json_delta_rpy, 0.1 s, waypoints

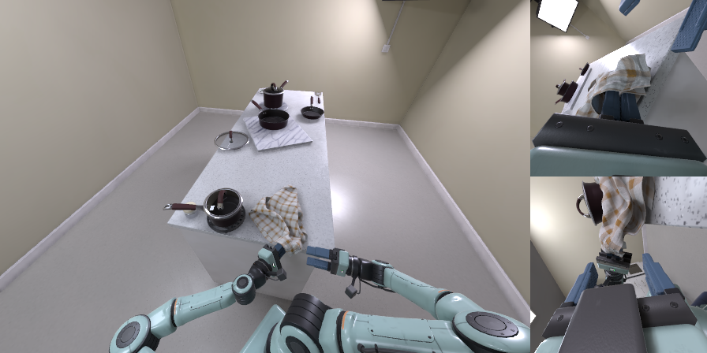R 62 -366 968, 90 39 -17, -16 -7 -99, 76. L 161 -354 954, 0 -99 -14, -47 12 -87, 6. Camera 10 -61 1623, 48 -54 -69, -75 -67 0

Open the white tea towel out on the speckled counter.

{"right": {"position": {"x": 39.4, "y": 11.4, "z": -1.7}, "rotation": {"roll": -0.9, "pitch": 0.4, "yaw": 0.5}}, "left": {"position": {"x": 0.3, "y": 0.1, "z": -0.8}, "rotation": {"roll": 0.1, "pitch": -0.9, "yaw": -0.1}, "grip": 0.00}}
